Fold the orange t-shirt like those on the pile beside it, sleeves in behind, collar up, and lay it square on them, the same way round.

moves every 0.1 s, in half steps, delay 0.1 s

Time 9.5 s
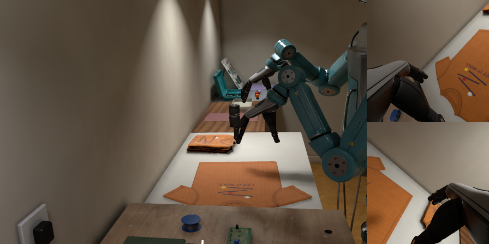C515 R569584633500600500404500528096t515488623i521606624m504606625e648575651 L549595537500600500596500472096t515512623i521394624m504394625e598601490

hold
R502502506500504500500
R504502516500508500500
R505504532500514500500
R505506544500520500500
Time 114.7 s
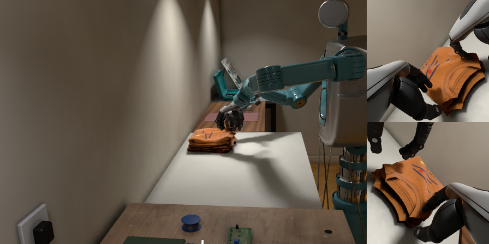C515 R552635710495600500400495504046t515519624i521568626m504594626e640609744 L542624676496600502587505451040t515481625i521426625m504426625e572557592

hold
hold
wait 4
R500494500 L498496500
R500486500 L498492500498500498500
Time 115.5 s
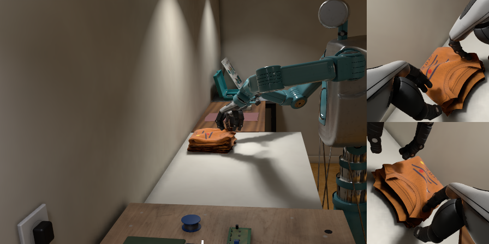C515 R553634710495600500400495504048t515519624i521568626m504596625e640608744 L542623676496600502587505451040t515481625i521426625m504426625e571557592

R500476500 L496486500496498494500
R500472500 L494482500496500492500
R500468500 L492480500496500492500
R500466500 L492480500496500492500
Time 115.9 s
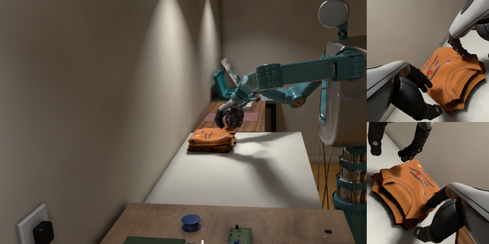C515 R553629710495600500400494504047t515519624i521568626m504596625e638607745 L541620676500600500587500451040t515481625i521426625m504426625e571554593

R498464500 L494480500494500492500
R498466500500500498500 L494478500494500492500
R498466500500500494500 L494478500496500492500
R496464502500500492500 L494480500496500492500
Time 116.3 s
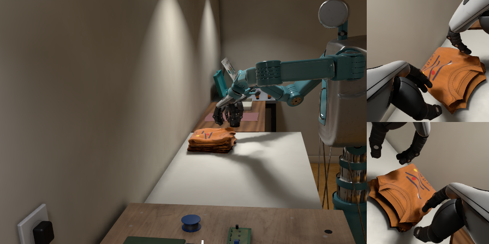C515 R552622710496600500400496504047t515519624i521568626m504596625e635604745 L540616676506600497587493451040t515481625i521426625m504426625e571552594

R492466502498500490500 L494480500494500492500
R490466504498500488500 L494480502494500492500
R488466504498500484500 L494480502496500492500
R488466504501500482500 L492480500496500494500
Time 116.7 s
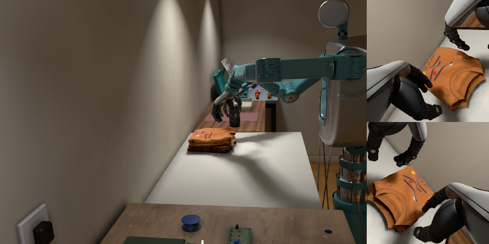C515 R551614711505600499400505504047t515519624i521568626m504596625e628598743 L539612676512599493586486451040t515481625i521426625m504426625e571549596

R488468504501500482500e460450499 L492480500496500494500
R488470504499500482500e464444507 L494482500496500492500
R488476506498500484500e470450507 L496484500496500494500
R492482504498500488500e478464503 L498490500496500496500
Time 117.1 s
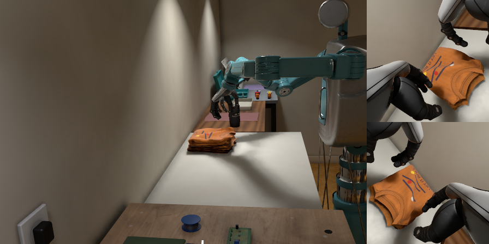C515 R549608712518598499402518504047t515519624i521568626m504596625e621588743 L538608675517598491585480452040t515481625i521426625m504426625e571547598

R496490502500500494500 L498494500
hold
R500500500 L500500500
hold
hold
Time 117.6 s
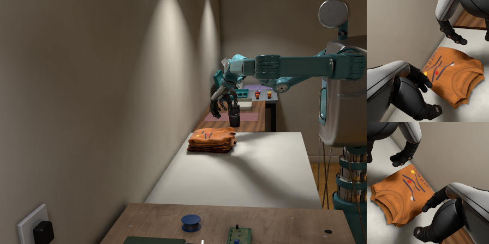C515 R548607712521598499402521504047t515519624i521568626m504596625e619586744 L537607675518598490585479452040t515481625i521426625m504426625e571547599

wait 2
Rt515506500i500510501m500504500
Rt541527493i502535498m500516499
Rt551548477i504558485m500538491
Rt535562461i505560473m500547481
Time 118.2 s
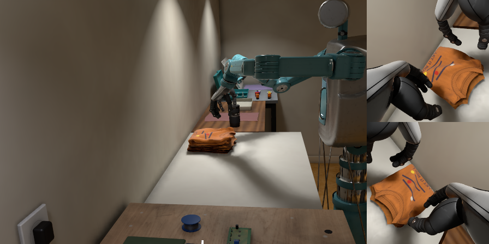C515 R548607712521598499402521504051t556542618i523603623m504615624e619586743 L538607675518598490585479452040t515481625i521426625m504426625e571547599

Rt497563455i503535479m500537480
Rt490538470i501515487m501517488
Rt486519486i500507493m501507493
Rt493505497i500506494
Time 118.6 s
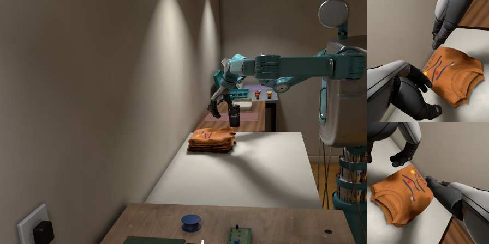C515 R548607712520598499402521504029t560602574i526640600m505651604e619586744 L537607675518598490585479452040t515481625i521426625m504426625e571547599

Rt495502500 Lt501500500
Lt516493500i500488501m500495502
Lt541473492i502466496m500479503
Lt551453477i504444482m500445495
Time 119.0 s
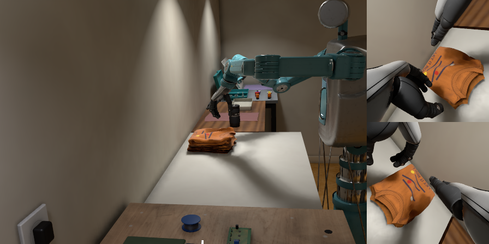C515 R548607712520598499402521504030t555604574i527644597m505653602e619586744 L537607675518598490585479452043t534473625i522411626m504418627e571547599

Lt535439461i505449475m500433479
Lt500438455i503468477m500449475
Li502486487
Lt487482487i501494493m500491491
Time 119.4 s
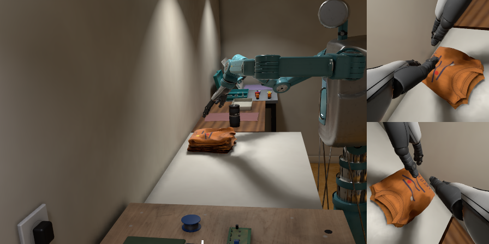C515 R548607712521598499402521504030t555604574i527644597m505653602e619586744 L537607675518598490585479452031t563401576i526359600m504350606e571547599

Lt492495497
Lt497499500i500499499
R496504500500500506500 L496504500504500506500t498499501
R492510500500500516500 L492510502508500512500
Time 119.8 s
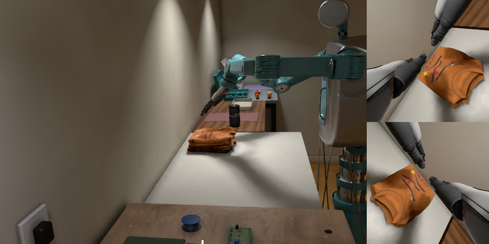C515 R548607712519598499402519504030t555604574i527644597m505653602e620586744 L537607676516598490585481452030t556396574i527356597m504347602e571547598

R488516500501500524500 L490516502513500520500e501506476
R486522500501498530500 L486522502517502527500t500500499
R484528500501498534500 L484526502517502531500t500500499
R482532499501500536500 L484532504517502531500
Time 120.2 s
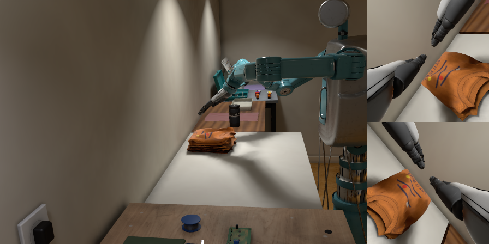C515 R544612712499600500400499503030t555604574i527644597m505653602e626593746 L534611676499600501587501450029t556396574i527356597m504347602e571550593

R482534501501500534500 L484534506517502529500
R482534499501498530500 L484536504517502527500t500500501
R482536501501498528500 L482536503515502522500
R482538501501500524500 L482538503513502520500
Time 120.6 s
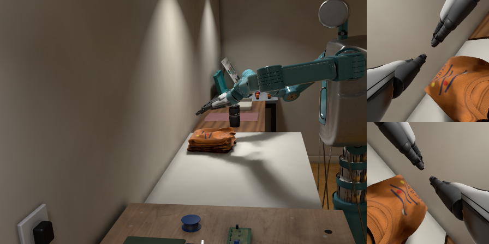C515 R539618712477597500403477503030t555604574i527644597m505653602e634601748 L529619678480597512584523450029t556396574i527357597m504347602e572559589

R484540502501500522500 L482540503511502518500e506542496
R484540502501500518500 L484542504510502516500t501500500e506540500
R484542502502500516500 L484542504508500514500
R482542503500500512500 L484542506506500512500
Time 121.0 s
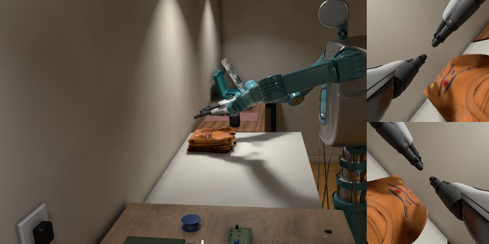C515 R535627713464593501407464503030t555604574i527644597m505653602e638606746 L525627679469593519580536452030t557397575i527357597m504347602e573568589

R484542504500500508500 L484540506504500508500
R484542506500500506500 L484542504504500504500t498499500
R486542504 L486542504502500502500
R486540504 L486540504
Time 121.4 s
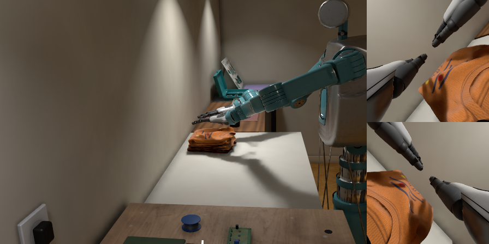C515 R532636713460592501409460503030t555604574i527644597m505653602e640608743 L522636680466591521578540452029t556396575i527357597m504347602e575575591

R490532504 L490532504t501500500
R494524502 L492524502e502510512
R496512502 L496512502
Lt499500500
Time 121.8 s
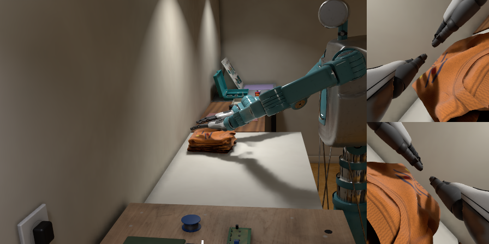C515 R530641714460592501409460503030t555604574i527644597m505653602e639609742 L520641680465591521578541452030t557397574i527357597m504347602e576578594

Lt498499500
hold
R500500500 Lt500499500
Lt500500499
Lt501500500
hold
L498500498
hold
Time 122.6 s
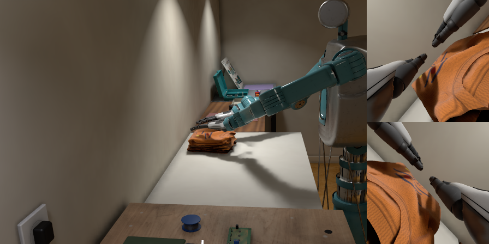C515 R530641714460591501409460503030t555604574i527644597m505653602e639609742 L520641680465591521578541452030t557396574i527357597m504347602e576578594

hold
Lt498499500
hold
R500502500 L502502500
R500508500 L502508500t501500500
R500514500 L500514500
R500518500 L500518500
